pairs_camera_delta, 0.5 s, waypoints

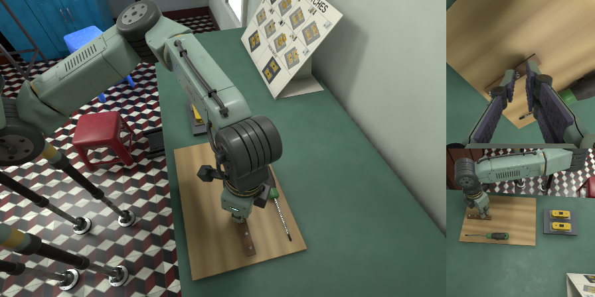R 37 140 500, 2 58 81, 39 -76 53, 15. Camera 552, -2 -59 -81

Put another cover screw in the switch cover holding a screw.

position x=+1 y=+11 z=+5 rotation rx=-0.6 ry=-1.4 rz=-2.0
